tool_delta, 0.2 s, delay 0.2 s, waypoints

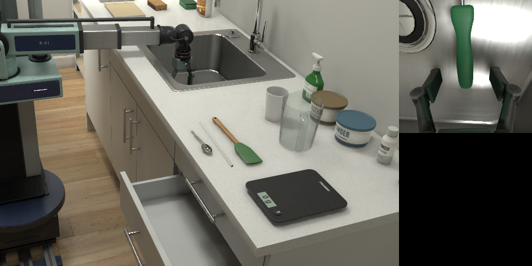R -10 973 2004, 1 100 0, -86 1 -51, 74. Camera 1108, 4 51 86, 100 -7 0

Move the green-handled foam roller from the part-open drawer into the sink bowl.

R500500495500500500501
